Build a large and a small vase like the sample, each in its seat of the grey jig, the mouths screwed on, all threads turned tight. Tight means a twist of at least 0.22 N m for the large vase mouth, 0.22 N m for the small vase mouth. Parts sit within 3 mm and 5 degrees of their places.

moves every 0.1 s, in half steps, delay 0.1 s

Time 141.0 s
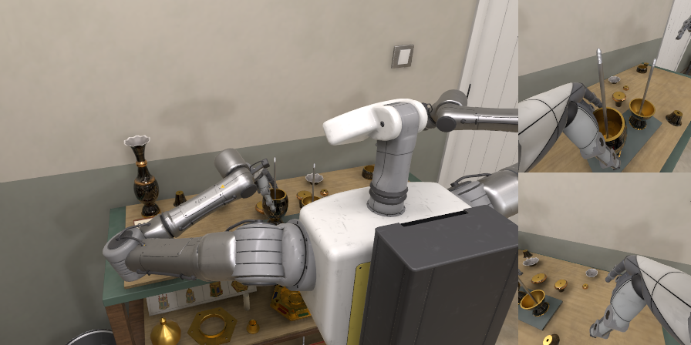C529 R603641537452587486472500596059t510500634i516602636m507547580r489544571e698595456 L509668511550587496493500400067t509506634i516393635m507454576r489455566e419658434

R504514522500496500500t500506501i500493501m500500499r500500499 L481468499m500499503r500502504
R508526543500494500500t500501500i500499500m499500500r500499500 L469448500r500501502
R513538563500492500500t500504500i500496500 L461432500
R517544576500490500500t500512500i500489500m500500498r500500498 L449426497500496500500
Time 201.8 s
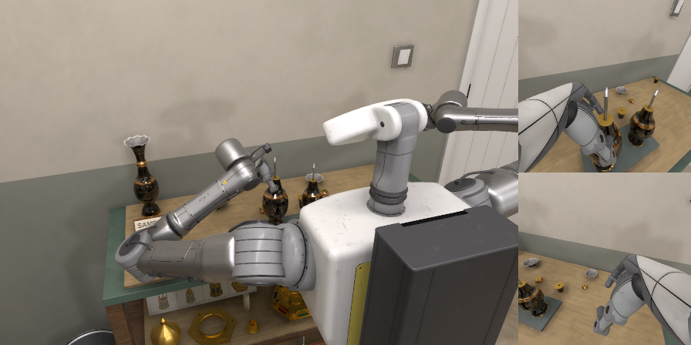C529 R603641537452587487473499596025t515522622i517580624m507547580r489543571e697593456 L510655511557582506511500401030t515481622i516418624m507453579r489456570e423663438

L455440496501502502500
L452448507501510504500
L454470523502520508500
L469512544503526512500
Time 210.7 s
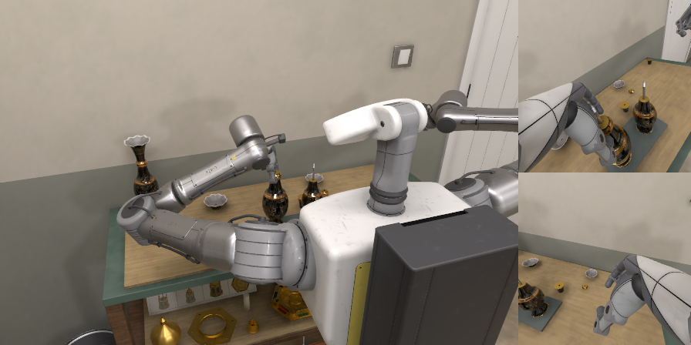C529 R602641537452587487473499596025t515522622i517580624m507547580r489543571e697593456 L511649511529596498492500400030t514481622i516417624m507453577r490457569e424645451

R473524516501496496500t500499500 L487458497
R460538528502496493500 L479438500
R450550537504496491500e472538580 L473426499
R441556541504494491500e464538587 L459426495499494496500
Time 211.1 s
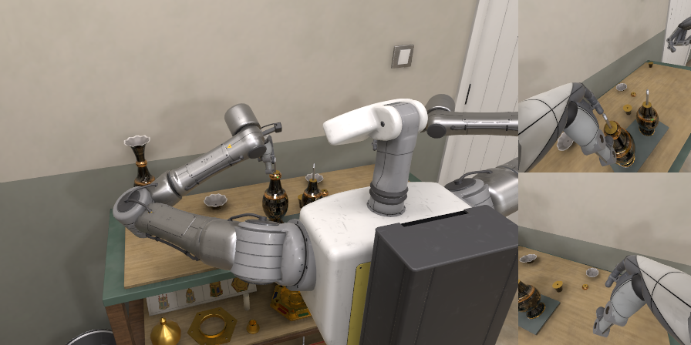C529 R595650543457589486470500595027t515521622i517580624m507547580r489543571e694599469 L507637511529596498493500400030t514481622i516417624m507453580r489456571e423636451

R437556542506494490500e458546588 L442436487500490494500
R436556545506494490500e450552589 L421470476502486491500
R436554547506494490500 L408504467501484489500
R435552549506494490500 L403526464501484487500
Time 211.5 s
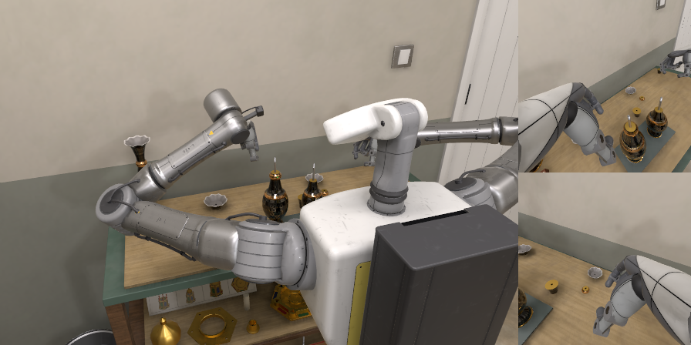C529 R584661553463592486465500594027t515521622i517580624m507547580r489543571e687606483 L494630509534594502501501400030t514481622i516417624m507453580r489456571e417632443

R435552549506494490500 L405530464501484489500
R435554549506494490500 L406530466500484492500e467532395
R439556548506494490500 L407528465500486492500
R448558537506494492500 L407526465499486490500
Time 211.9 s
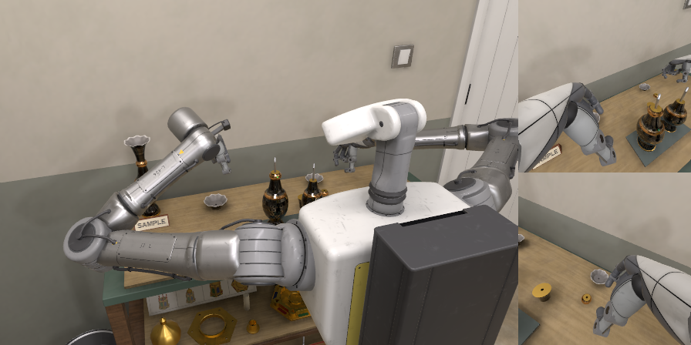C529 R570673564471595487460500592027t515521622i517580624m507547580r489543571e673617498 L474636502541591507513501401030t514481622i516417624m507453580r489456571e407639419

R458558522506494492500 L408520467499484490500
R473552507505496495500 L419514468500486492500
R485544500503498497500 L430510474500488494500
R496524499e489512507 L449506481501492496500e501516460
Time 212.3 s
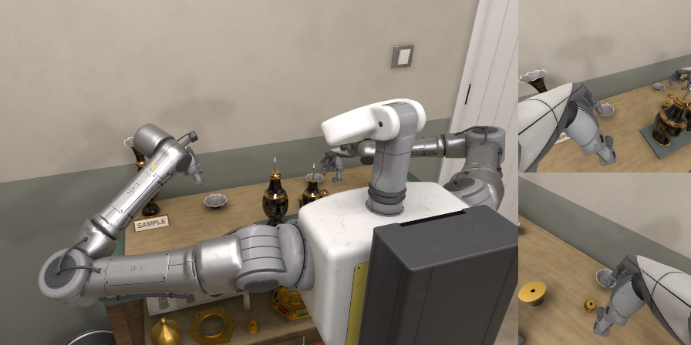C529 R562686568476596488456500590027t515521622i517580624m507547580r489543571e662627507 L453640495547587512524500403030t514481622i516417624m507453580r489456571e404643393

R499506498502500499500 L465504487499494498500e502514479
L483502492
hold
L502498499500500500500
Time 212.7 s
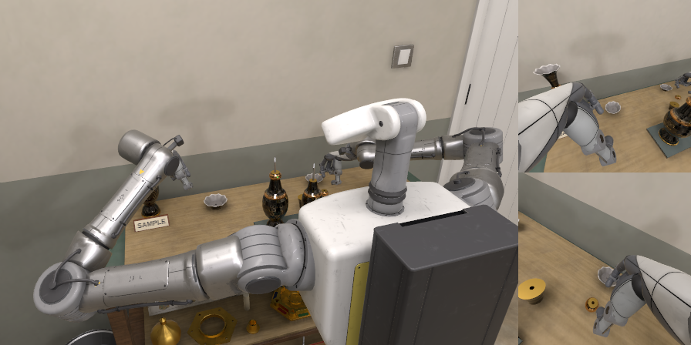C529 R561687568477597489456500590027t515521622i517580624m507547580r489543571e662627507 L448641493548587514527500404030t514481622i516417624m507453580r489456571e404645390

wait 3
R502498499 L503498497
R504498499
L504498499
hold
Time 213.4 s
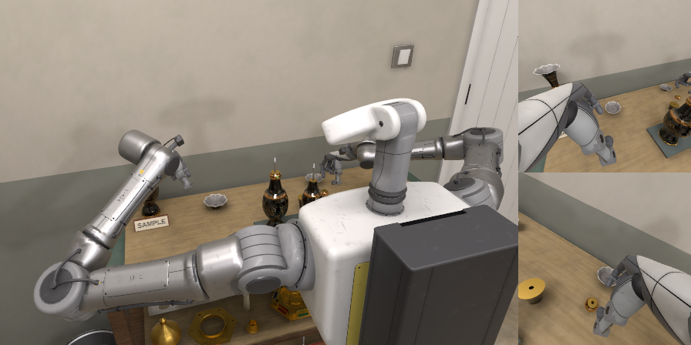C529 R562687568477597489456500590027t515521622i517580624m507547580r489543571e662627507 L448641493548587514527500404030t514481622i516417624m507453580r489456571e404645390

hold
hold
R497518497
R492538494
R490548492
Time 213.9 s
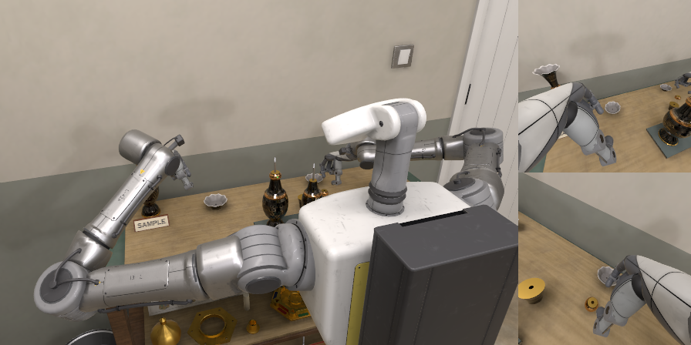C529 R561688568477597489456500590027t515521622i517580624m507547580r489543571e662628507 L448641493548587514527500404030t514481622i516417624m507453580r489456571e404645390

R490548492 L501498498
R492538494
R495524495t500502500i500498500
R497512497t501505500i500495500
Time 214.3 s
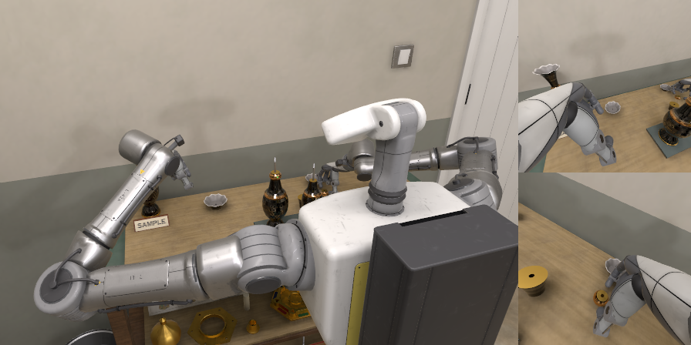C529 R559698567477597489456500590027t515521622i517580624m507547580r489543571e660635507 L448641493548587514527500404030t514481622i516417624m507453580r489456571e404645390

R499504498i500495500
Rt501504500i501495500
R501498498t501504500i501495500
Rt501504500i501495500
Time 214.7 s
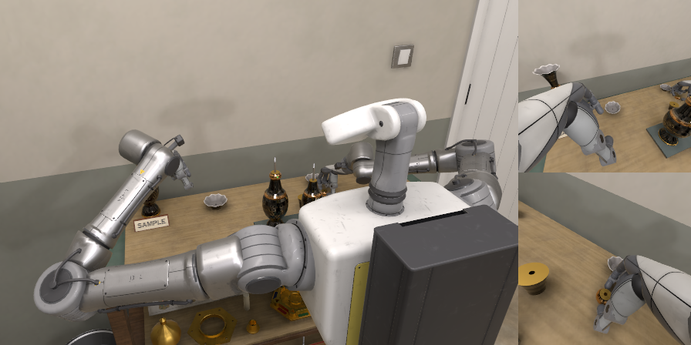C529 R558700567477597489456500590019t516526622i517575624m507547580r489543571e659636507 L448641493548587514527500404030t514481622i516417624m507453580r489456571e404645390

Rt500504500i500495500
Rt500501500i500499499
Rt500503499i500496498m500500499r500501499
Rt500504499i501495498m500500496r500500497
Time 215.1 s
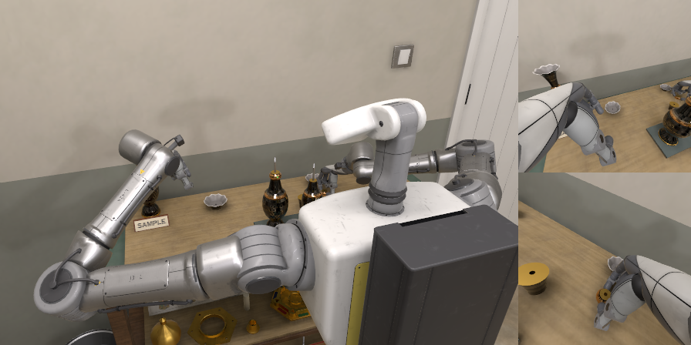C529 R558700566477597489456500590015t516528622i518572624m507547580r489543571e659636507 L448641493548587514527500404030t514481622i516417624m507453580r489456571e404645390

Rt500505499r500500497
Rt500505499m500500497r500500497
Rt500505499i500495499m500500497r500500497
R501496498t500505499m500500497r500500497
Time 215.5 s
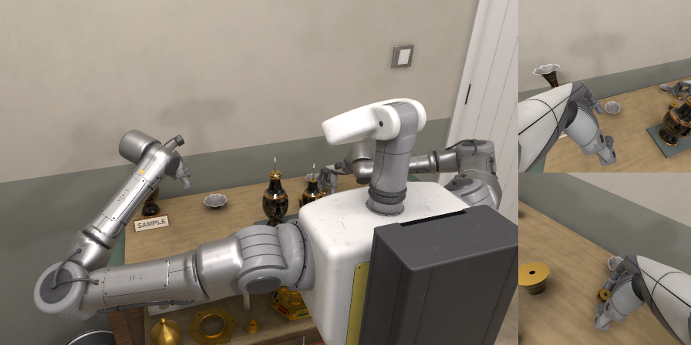C529 R558700566477597489456500590014t516529622i518571623m507547576r489543568e659636507 L448641493548587514527500404030t514481622i516417624m507453580r489456571e404645390

R501482498t500505499m500500497r500500497
R501462498t500505499i501495498m500500497r500501497
R498440494500498500500
R493426489500496500500t500505499m500501497r500501498
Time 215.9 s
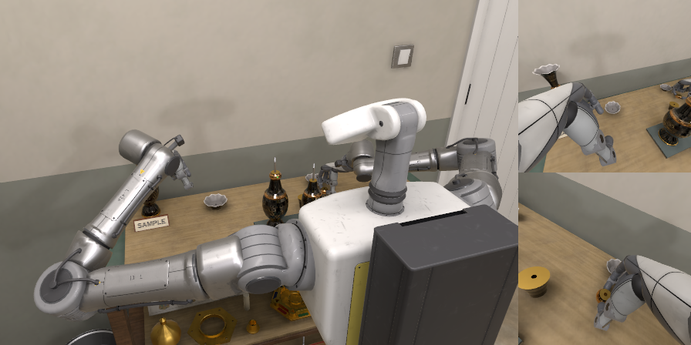C529 R558696566477597489456499590014t516529622i518571624m507547572r489544564e660634507 L448641493548587514527500404030t514481622i516417624m507453580r489456571e404645390

R482416478500494500500e494444508
R473412468500494500500t500505499r500502499
R465410458500494500500
R464414454499494498500
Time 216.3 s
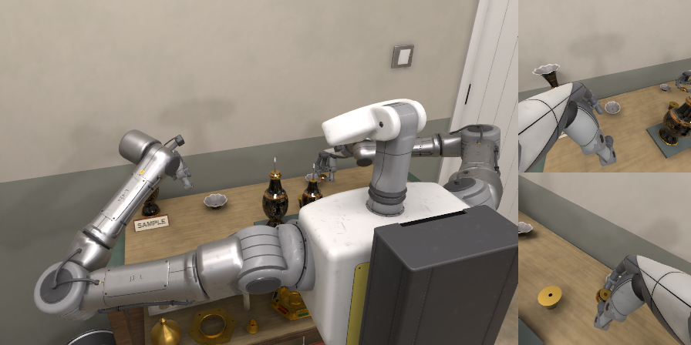C529 R554679562477597489453499588015t516529622i518571624m507548569r489545562e660623508 L448641493548587513527500404030t514481622i516417624m507453580r489456571e404645390

R466416451498494499500
R469416446498494501500
R474418443500494500500
R479418437500494500500
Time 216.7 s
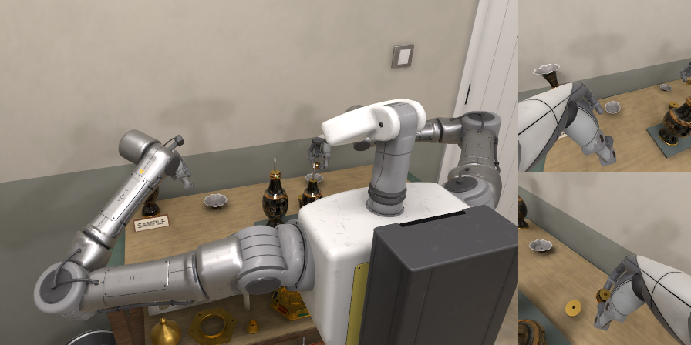C529 R547661552478597488450499586015t516529622i518571624m507548569r489546562e657614509 L448641493548587513527500404030t514481622i516417624m507453580r489456571e404645390

R482420434500492500500e493446496
R485424431498492501500e492446494
R488430427498494501500
R493440423498494501500
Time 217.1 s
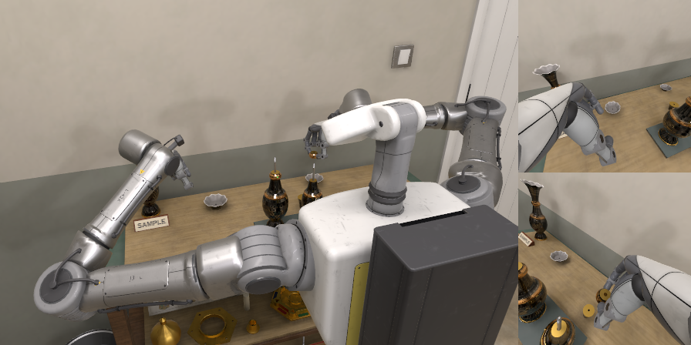C529 R542644538478597487445499584015t516529622i518571624m507548569r489546562e656603508 L448641493548587513527500404030t514481622i516417624m507453580r489456571e404645390

R496462426500494500500
R498484434
R498508457498496499500
R500522479
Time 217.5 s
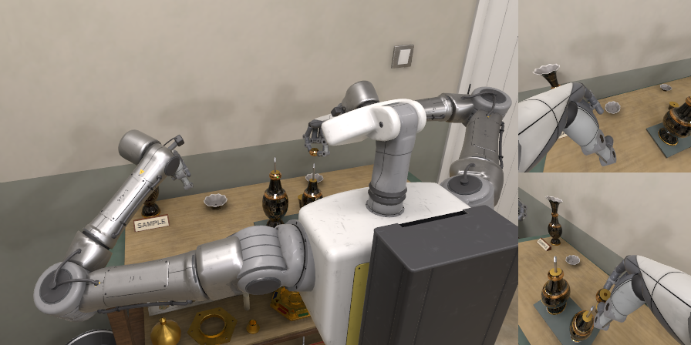C529 R541636522478597487443499582015t516529622i518571624m507548569r489546562e656598507 L448641493548587514527500404030t514481622i516417624m507453580r489456571e404645390

R502518493
hold
hold
hold
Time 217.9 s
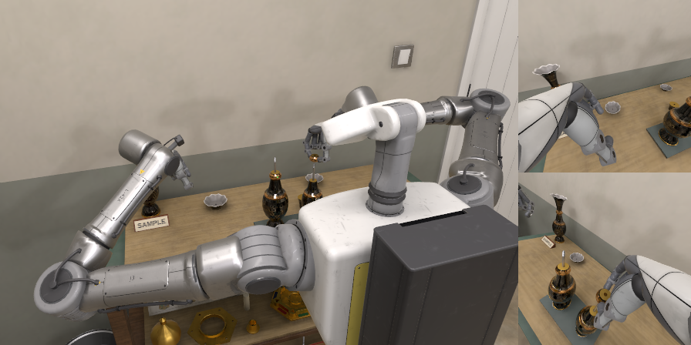C529 R541639520479597485442500581015t516529622i518571624m507548569r489546562e656599507 L448641493548587514527500404030t514481622i516417624m507453580r489456571e404645390

R500508500
R501518502
R502518501
R504514499
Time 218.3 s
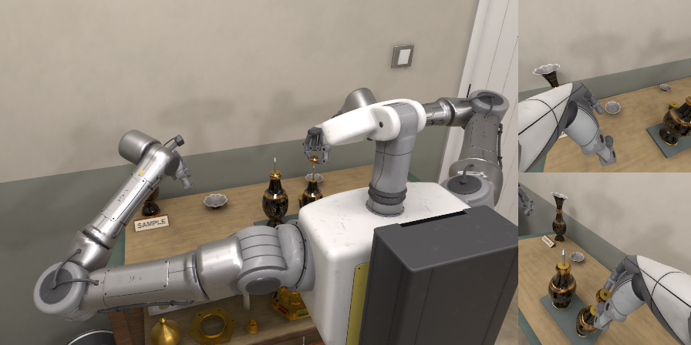C529 R540641520479597485442500581015t516529622i518571624m507548569r489546562e656601508 L448641493548587514527500404030t514481622i516417624m507453580r489456571e404645390

R501508498
R501502498
hold
hold
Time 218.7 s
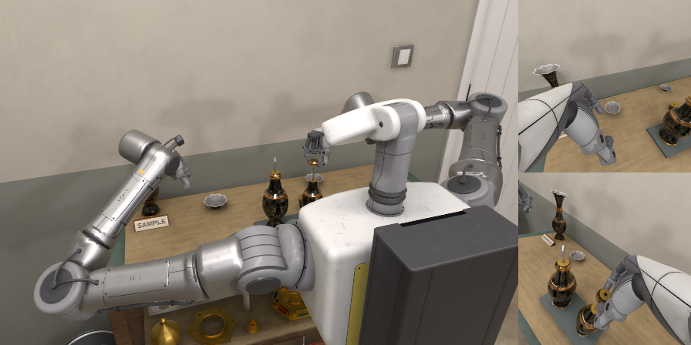C529 R540644520479597485442500581015t516529622i518571624m507548569r489546562e656602508 L448641493548587514527500404030t514481622i516417624m507453580r489456571e404645390

R504520499
R502542499
R502550499
R501548498
